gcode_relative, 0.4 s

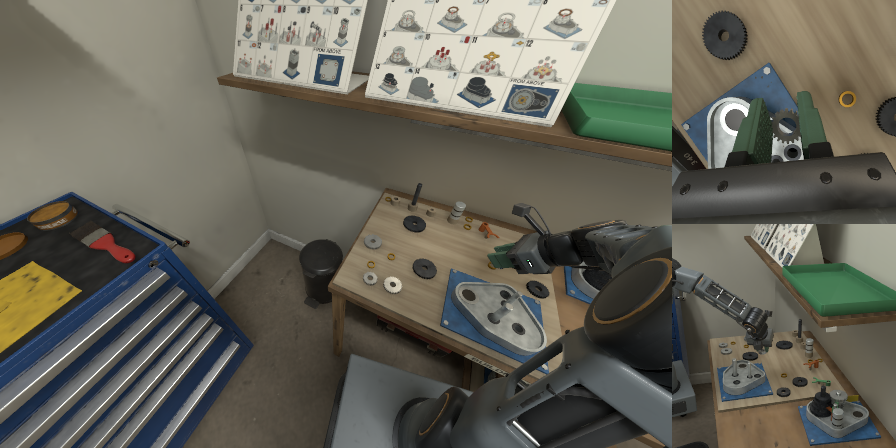R 457 -120 938, 33 46 -83, 82 -58 1, 26. Base. Camera 17 188 1408, 67 19 -72, 28 -96 0

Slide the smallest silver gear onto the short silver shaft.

G91 G1 X-86.2 Y-2.2 Z11.1 A-0.2 B-0.1 C-6.0 S0.0
